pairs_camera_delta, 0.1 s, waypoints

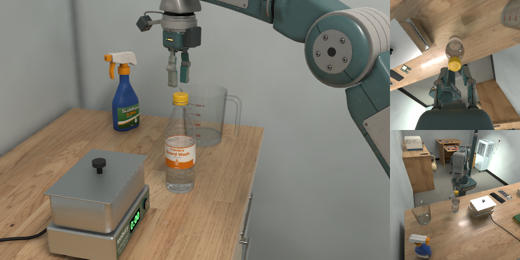R -32 -102 877, -2 92 39, 57 -31 76, 26. Camera 1403, 2 -92 -39

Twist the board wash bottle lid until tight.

position x=+1 y=-18 z=-8 rotation rx=+0.1 ry=-0.3 rz=-0.2 grip=+40
